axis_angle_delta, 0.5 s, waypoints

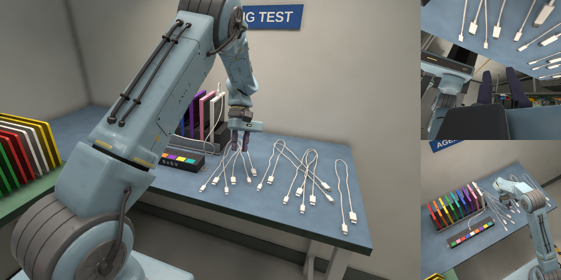R 545 -76 922, -47 -8 -88, 60 -76 -25, 25. Camera -77 -248 1271, 82 34 -45, 38 -92 0

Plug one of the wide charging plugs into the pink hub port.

position: 1.3 0.5 -5.5; rotation: -0.68 0.53 -0.51 30.7; gripper: 2.6
